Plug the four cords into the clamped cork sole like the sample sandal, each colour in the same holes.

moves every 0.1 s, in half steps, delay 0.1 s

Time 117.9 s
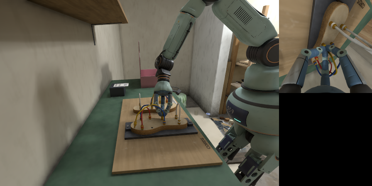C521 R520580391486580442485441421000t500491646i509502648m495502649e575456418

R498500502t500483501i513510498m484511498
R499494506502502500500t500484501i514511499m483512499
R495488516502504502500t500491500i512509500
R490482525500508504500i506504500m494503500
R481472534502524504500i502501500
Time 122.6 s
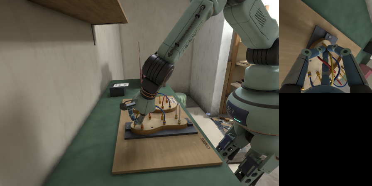C521 R491577376469588535501463593004t500492647i511506647m492504648e572465381

R508486499t500506499i493497499m508496498
R512480501t500507499i492496498
R512478501t500505498i494497497m506497497
R510482501t500508496i489494494m512494493
R506488499t500514492i481490488m521489487
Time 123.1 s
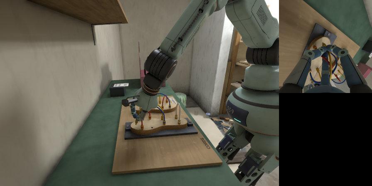C521 R493573376469588535501463593000t500495648i510505649m492503650e574461382

R502492500t500519488i474486482m527485480
Rt500520488m528485480
hold
hold
Rm527485480
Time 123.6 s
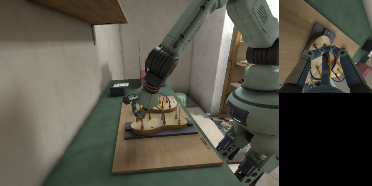C521 R494572376469588535501463593000t500496648i507504648m493503649e575461382

R502500500t500515490i479488485m524487483
R502502500t500501496i493496493m508496492
R502504500t500484499i510505498m491506497
R500504500t500478500i516509499m484511498
R500504500t500479501i517511500m483512499
R502502500t500490500m488508500
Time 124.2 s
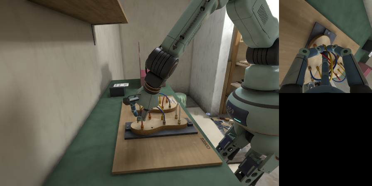C521 R494572376469588535501463593023t500479647i517509646m484509646e574461382

Ri504503500m496503500
R504500500
R504500500i498499500
R504498500
R506496497
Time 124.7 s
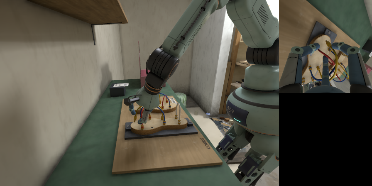C521 R494573376469588535500463593038t500473646i524514646m477514646e575461382

R508492495
R509486493
R511478489
R511468487
R507460487
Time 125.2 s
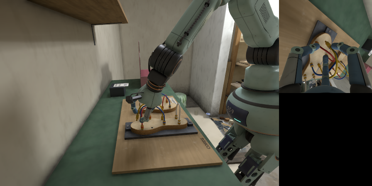C521 R497568374468588535500463593038t500473646i523513646m477514646e578458382

R505454488
R499450488
R497462492
R498482498
hold
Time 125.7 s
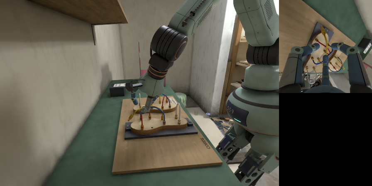C521 R497557371469588535501463593037t500473646i523513646m477514646e582454383

hold
hold
hold
hold
hold
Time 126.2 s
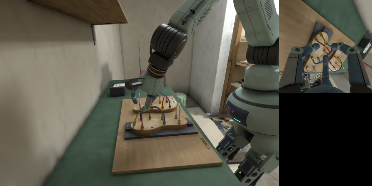C521 R497557371469588535501463593037t500473646i523513646m477514646e582454383

hold
hold
hold
hold
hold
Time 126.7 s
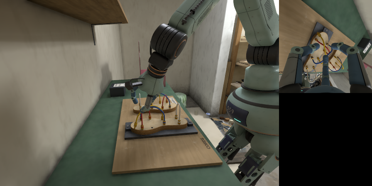C521 R497557371469588535501463593037t500473646i523513646m477514646e581454383

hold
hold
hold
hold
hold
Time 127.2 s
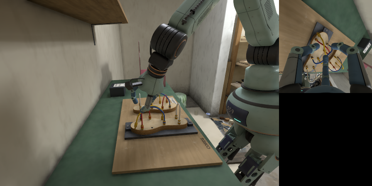C521 R497557371469588535501463593037t500473646i523513646m477514646e581454383

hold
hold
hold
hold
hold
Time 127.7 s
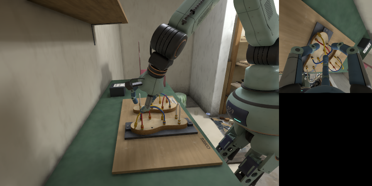C521 R497557371469588535501463593037t500473646i523513646m477514646e581454383

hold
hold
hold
R494502501496510498500
R488504503494524497500
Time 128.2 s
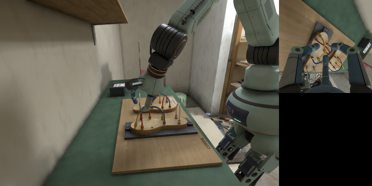C521 R497557371469588535501463593037t500473646i523513646m477514646e581454383

R484506503490538497500
R484506501486550495500
R482506502481556492500
R480506504479560490500
R478506504479562486500
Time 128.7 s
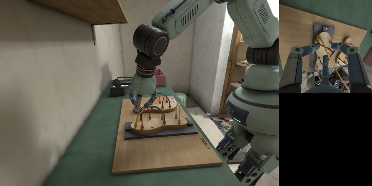C521 R494559372486593533534473590037t500473646i523513646m477514646e574461383

R478508504479560484500
R478510504477558484500
R478508506477556484500
R481508508477548484500
R483510508479540486500
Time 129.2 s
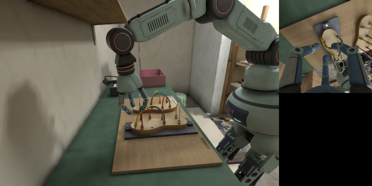C521 R489561372515598510578482560037t500473646i523513646m477514646e560480389

R488510505487528489500
R492510505493516495500
R496506502496506498500
hold
hold
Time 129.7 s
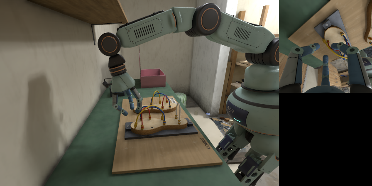C521 R487563373523597497586481547037t500473646i523513646m477514646e557487392

hold
hold
R510522495502506498500t500504500i496498500m504497500
R517544492502510496500
R515550493502506498500t500504500
R510538497t500505500i496498500m504498500
